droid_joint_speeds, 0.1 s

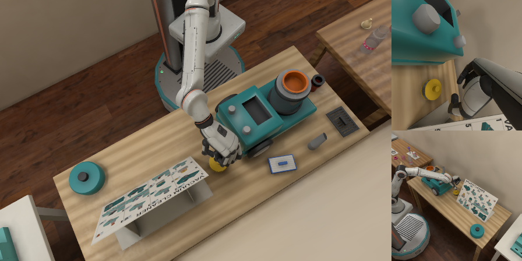R joints 51 25 89 36 48 -128, 584 -491 125, 19 -43 -88, 91 41 0, 20, tips 24 38 155, 24 96 156, 8 62 105, -14 57 94, -30 55 84. Torso joints 320. Base. Camera 715 -697 1133, -26 22 -94, 73 69 -4

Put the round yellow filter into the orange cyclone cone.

[0.04, 0.08, 0.32, 0.77, -0.24, -1.03, 0.86, 0.000, 0.000, 0.000, 0.000, 0.000, 0.000, 0.000, 0.000, 0.000, 0.000, 0.000, 0.000, 0.000, 0.000, 0.000, 0.000, 0.000, 0.000, 0.00]
